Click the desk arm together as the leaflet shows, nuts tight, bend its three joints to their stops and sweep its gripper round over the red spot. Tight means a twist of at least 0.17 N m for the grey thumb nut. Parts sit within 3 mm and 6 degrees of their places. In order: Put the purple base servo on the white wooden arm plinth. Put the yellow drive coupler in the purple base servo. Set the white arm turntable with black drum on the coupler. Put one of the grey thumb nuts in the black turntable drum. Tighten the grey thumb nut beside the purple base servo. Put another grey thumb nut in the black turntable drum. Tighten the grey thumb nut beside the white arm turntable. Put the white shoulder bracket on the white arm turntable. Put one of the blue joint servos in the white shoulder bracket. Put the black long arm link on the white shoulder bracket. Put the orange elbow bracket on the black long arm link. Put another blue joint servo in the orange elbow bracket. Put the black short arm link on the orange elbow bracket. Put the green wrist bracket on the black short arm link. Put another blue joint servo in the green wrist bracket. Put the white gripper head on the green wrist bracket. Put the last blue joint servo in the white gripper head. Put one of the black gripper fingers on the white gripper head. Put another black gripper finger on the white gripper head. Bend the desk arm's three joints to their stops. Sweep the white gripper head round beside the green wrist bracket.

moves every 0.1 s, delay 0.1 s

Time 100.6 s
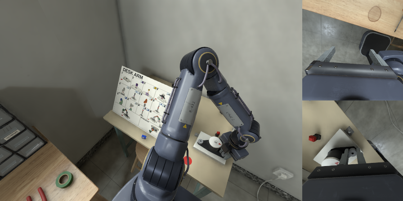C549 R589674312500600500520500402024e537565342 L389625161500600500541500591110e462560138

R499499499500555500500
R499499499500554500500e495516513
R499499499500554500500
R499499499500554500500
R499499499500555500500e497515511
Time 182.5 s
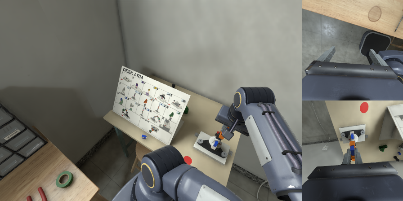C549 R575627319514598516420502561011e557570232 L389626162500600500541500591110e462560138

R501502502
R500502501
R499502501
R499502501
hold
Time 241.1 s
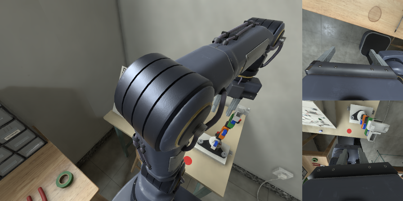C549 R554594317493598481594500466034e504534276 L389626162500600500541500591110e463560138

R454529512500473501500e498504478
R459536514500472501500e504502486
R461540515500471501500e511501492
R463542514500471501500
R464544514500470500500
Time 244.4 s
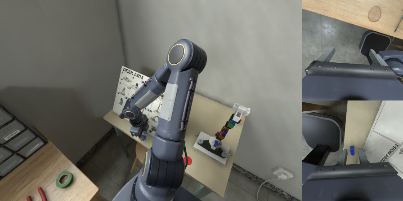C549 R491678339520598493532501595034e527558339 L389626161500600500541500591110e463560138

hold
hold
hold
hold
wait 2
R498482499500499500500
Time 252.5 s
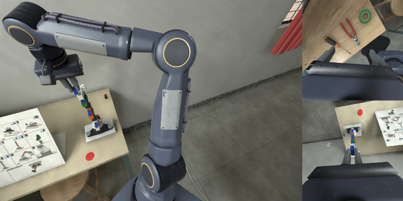C549 R433588339493598520406501466011e513545325 L389626161500600500541500591110e463560138

R498503509502501501500
R495506516504501501500
R495510515504500501500
R497512509504500502500
R499511504
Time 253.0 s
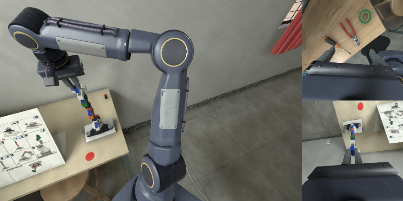C549 R431591344492597524406501466011e513546326 L389626161500600500541500591110e463560138

R500508501
R501504500
hold
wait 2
R500501499
R500503499
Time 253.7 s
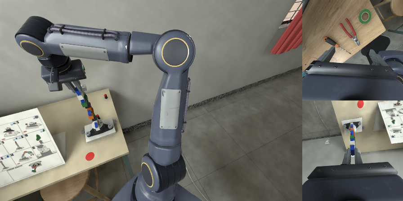C549 R431594345491596526406500467011e513546326 L389626161500600500541500591110e463560138

R500503500498500499500
R501503501496500498500
hold
hold
hold
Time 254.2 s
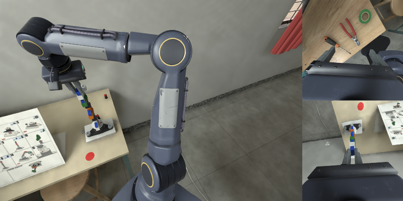C549 R430596345493597522406501467011e512547328 L389626161500600500541500591110e463560138

R501501499499500500500
R500503500498500499500
hold
R501501500499500500500
hold
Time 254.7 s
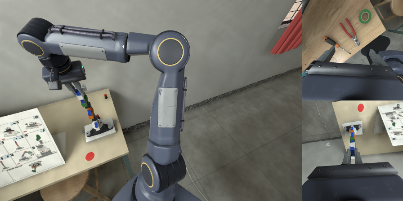C549 R430597345494598520406501467011e511547328 L389626161500600500541500591110e463560138

hold
hold
R501499500500500500510
R501499500500500500508
hold
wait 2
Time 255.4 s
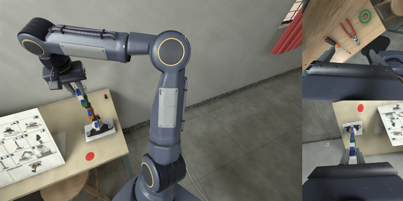C549 R430597345494598520406501467021e512547328 L389626161500600500541500591110e463560138

hold
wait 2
R501489500500504500500
R501480500499509499500
R501485502498520498500
R501494504496530497500
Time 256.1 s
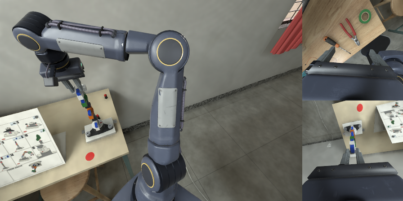C549 R430592345496598520404501473019e510547328 L389626161500600500541500591110e463560138

R501499505495535497500e480508509
R501500504495536498500e482508508
R501501503495536498500e485505506
R500500502494536499517
R500501502495535500500
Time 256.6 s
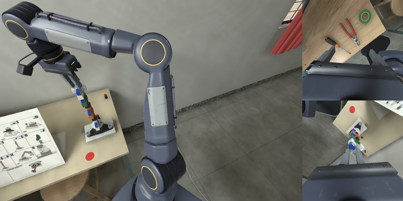C549 R430591347510599509406506534019e501550332 L389626161500600500541500591110e463560138

R500501502495536500500
R499501502495536501500
R498502503495534502500
R498504503496530503500
R499506503497524502500
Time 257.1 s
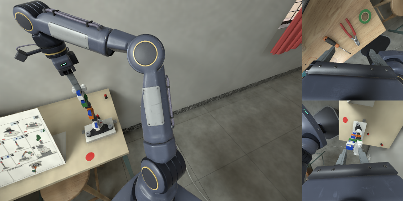C549 R429592348509599493446511584036e498551333 L389626161500600500541500591110e463560138

R500508501498514501500
R500508500
R500508499
R500509500
R500512501
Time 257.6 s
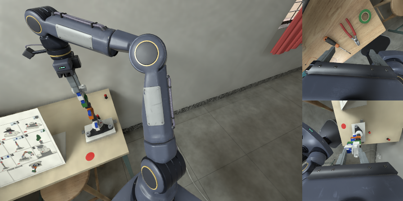C549 R428596348504599488467513593036e500551333 L389626161500600500541500591110e463560138

R500516501
R500518501
R500520502
R500520502499500499500
hold
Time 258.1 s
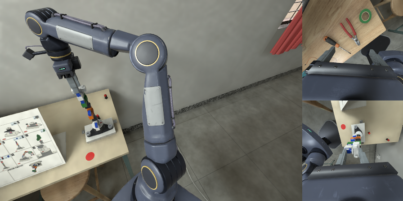C549 R428596349503599489466511594036e500551334 L389626162500600500541500591110e462560138

hold
R501513502e500505505
R501506502
R502499502
R502492501
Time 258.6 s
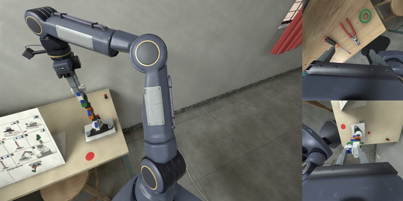C549 R428596348504599489467512594037e500551334 L389626162500600500541500591110e463560138

R502491501
hold
hold
hold
R501494514501506499500
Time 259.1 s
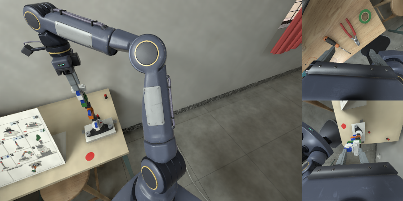C549 R429593349504599488467513593036e499551333 L389626161500600500541500591110e463560138

R501491530501514497500
R502501541502525495500
R502515543502533493500
R503525536502537491500
R502532526501538491500
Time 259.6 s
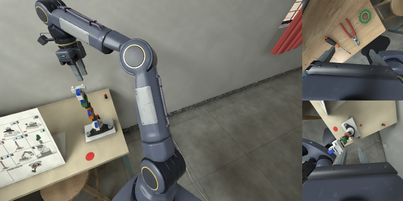C549 R429596366508599488508511599036e492556337 L389626161500600500541500591110e463560138

R502535516500537491500
R502536510498538492500
R501535505497537492500e497514512
R501535503496537493500
R500534502494537494500
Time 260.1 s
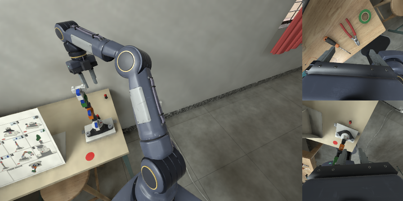C549 R430615373513596477572507570036e487563343 L389626161500600500541500591110e463560138

R500533502493537494500
R499534502493537495500
R499535502493538496500
R498535502492537498500
R497537504491538499500
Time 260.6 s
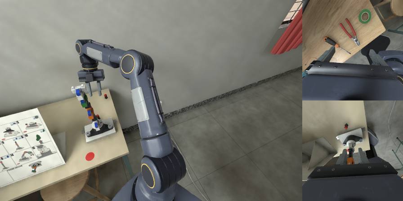C549 R429634374499592460600504506036e489570348 L389626161500600500541500591110e463560138

R497538505491537500500
R496541505491537501500e519510510
R495544505492535502500e520511510
R494546505493533503500
R493541500496524503500
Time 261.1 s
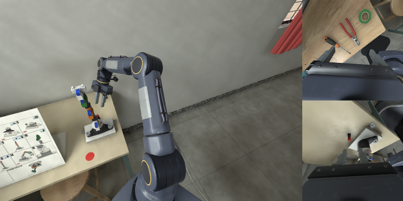C549 R426657377469584456581500442036e497575354 L389626161500600500541500591110e463560138

R492531495498513502500
R494517495
R499505499500502501500
hold
R501499500501500500500
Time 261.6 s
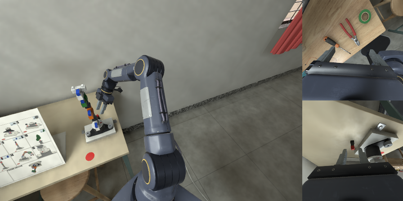C549 R423668376459582460569500428036e499579356 L389626161500600500541500591110e463560138

hold
R499500498500499500500
R495508494500497500500
R491515490501495500500
R491517490501496500500
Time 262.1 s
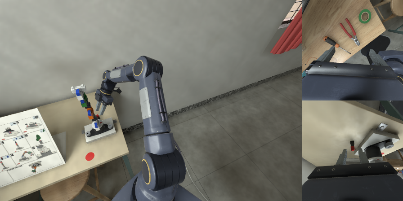C549 R422670374460582459571500430036e498580357 L389626161500600500541500591110e463560138

R492515491
R496509495
hold
R501499499
R501499499500500500464
hold
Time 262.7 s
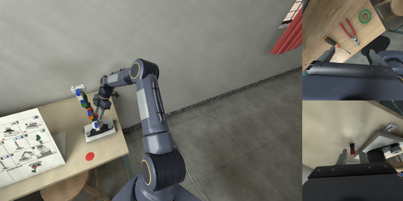C549 R419676371461582459573500432036e494584358 L389626161500600500541500591110e463560138

hold
hold
hold
hold
hold
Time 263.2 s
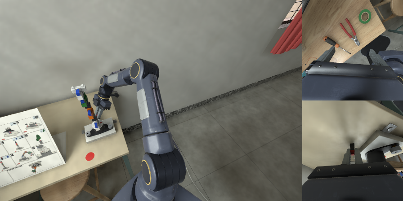C549 R419676371461582458573500432012e494584358 L389626161500600500541500591110e463560138

hold
R501480499
R501460499500501500500
R502447497500504500500
R503444495500506500500e516468483
R504442495500507500500
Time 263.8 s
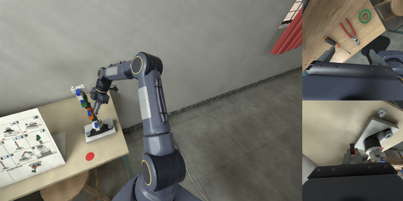C549 R419659371460582460570500429012e497575353 L389626161500600500541500591110e463560138

R505441495499508500500
R504441494499509500500
R504443494500510500500
R504442495500511500500
R504443495500510500500
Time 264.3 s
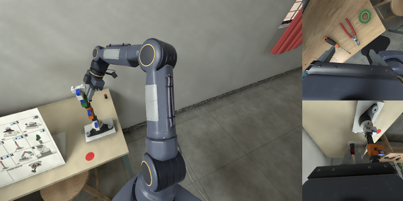C549 R421627368454583468557500418012e506557341 L389626161500600500541500591110e463560138

R504443495500510500500
R504443495499510500500
R504441495499510501500
R504444495500508500500
R504446495500507500500
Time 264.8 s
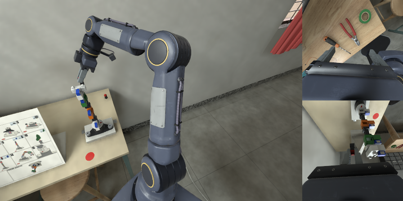C549 R423596366448582477541500409012e511547328 L389626161500600500541500591110e463560138

R504454495500506500500
R504473496
R502491497500501500500
R501500499
hold
